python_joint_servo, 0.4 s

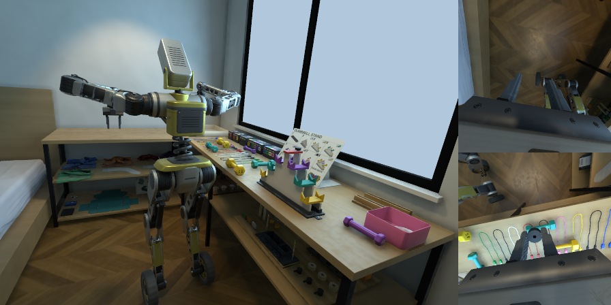R joints 105 60 -88 91 -82 105 -51, 457 -336 292, 0 -1 -100, 99 -11 0, 26. L joints 115 59 -114 109 -79 84 39, 420 271 211, 0 0 -100, -14 -99 0, 52. Torso joints 409. Base. Camera -1142 448 471, 80 -54 -25, -54 -84 8
right.servo_j([1.830, 1.040, -1.543, 1.589, -1.434, 1.824, -0.893])
right.gripper.move(0.026)
left.servo_j([2.000, 1.022, -1.985, 1.896, -1.376, 1.459, 0.679])
left.gripper.move(0.052)
torso.move(0.409)
base.move(0.000, 0.000, 0.000)

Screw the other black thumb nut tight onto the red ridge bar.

right.servo_j([1.829, 1.041, -1.543, 1.587, -1.434, 1.824, -0.895])
right.gripper.move(0.000)
left.servo_j([1.999, 1.018, -1.984, 1.894, -1.375, 1.460, 0.680])
base.move(0.002, 0.000, -0.057)
